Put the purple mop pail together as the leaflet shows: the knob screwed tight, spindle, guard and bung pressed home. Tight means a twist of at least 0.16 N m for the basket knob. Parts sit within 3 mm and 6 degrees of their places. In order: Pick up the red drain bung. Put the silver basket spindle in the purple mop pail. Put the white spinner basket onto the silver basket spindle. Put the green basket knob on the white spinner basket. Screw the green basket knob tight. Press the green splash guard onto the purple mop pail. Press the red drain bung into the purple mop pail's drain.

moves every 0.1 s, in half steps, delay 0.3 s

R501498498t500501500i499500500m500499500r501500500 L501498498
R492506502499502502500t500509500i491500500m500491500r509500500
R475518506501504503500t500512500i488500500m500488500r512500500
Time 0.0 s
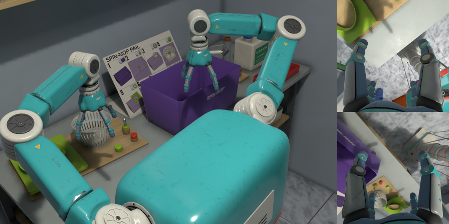C534 R522661533501600500434500425126t500427623i572500623m500572623r428500623e593620533 L438670486500600500566500575126t500573623i573500623m500427623r427500623e413626419

R461530509501506506500t500511499i489500499m500489499r511500499
R453538511501506506500t500508499i490500499m500490499r510500499
R452540513500508507500t500506500i489500500m500489500r511500500
R451540514502508508500t500505500i488500500m500488500r512500500
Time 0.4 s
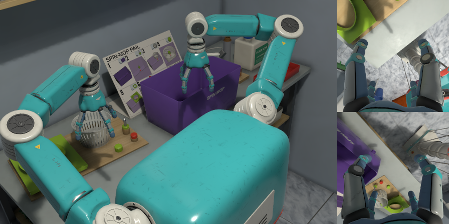C534 R518664534499600500433499426111t500438624i562500624m500562624r438500624e592619533 L438670486500600500566500575126t500573623i573500623m500427623r427500623e413626419

R453540515502508508500t500505500i488500500m500488500r512500500
R451540514500508507500t500506500i488500500m500488500r512500500
R451540514500508507500t500508500i488500500m500488500r512500500
R451540514502508508500t500509500i488500500m500488500r512500500
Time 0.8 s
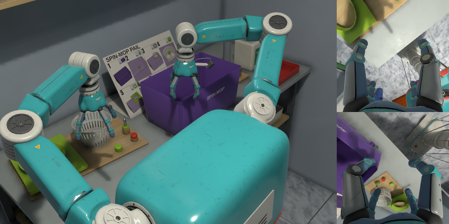C534 R507673537494600501429496430090t500446623i549500623m500549623r451500623e584618536 L438670486500600500566500575126t500573623i573500623m500427623r427500623e413626419

R451540514503508507500t500509500i495500500m500495500r505500500e456498510
R453538515501506506500t500511500i495500500m500495500r505500500e454498509
R450536516502506508500t500512500 L501496498
R450538516502508508500t500504499i491500498m500491498r509500498
